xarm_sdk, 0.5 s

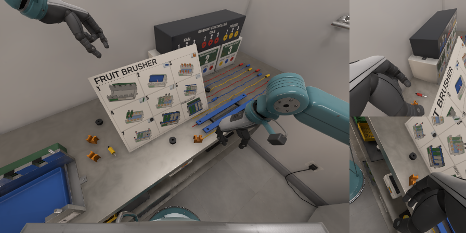R 352 -196 949, -20 -29 -94, 48 81 -35, 36, tips 15 21 124, 21 72 125, 4 73 126. L 554 220 1173, -3 -41 -91, -100 6 1, 28, tips 15 -15 125, 15 -73 126, 6 -43 74. Base. Head 0 52. Camera 142 0 1360, 62 0 -78, 0 -100 0
right.set_servo_cartesian([351.9, -196.0, 949.5, -159.6, -1.2, 148.8])
right.set_gripper_position(321)
right.move_thumb(15.1, 21.3, 124.3)
right.move_index(21.1, 72.4, 125.4)
right.move_middle(4.1, 72.7, 125.5)
left.set_servo_cartesian([554.3, 219.9, 1172.6, 179.4, -24.3, -93.4])
left.set_gripper_position(249)
left.move_thumb(15.4, -15.2, 124.7)
left.move_index(15.3, -73.4, 125.7)
left.move_middle(6.0, -43.2, 74.3)
base.move(0.0, 0.0, 0.0)
head.move(-0.1, 51.6)

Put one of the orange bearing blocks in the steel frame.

right.set_servo_cartesian([352.5, -195.7, 949.2, -159.6, -1.2, 148.8])
right.set_gripper_position(323)
right.move_thumb(15.2, 21.0, 124.3)
right.move_middle(4.2, 72.8, 125.5)
left.set_servo_cartesian([665.7, 226.7, 1117.7, 180.1, -42.1, -96.3])
left.set_gripper_position(193)
left.move_thumb(14.4, -21.7, 124.3)
left.move_index(14.9, -72.7, 124.8)
left.move_middle(6.0, -44.2, 74.3)
base.move(-0.1, 0.2, 0.0)
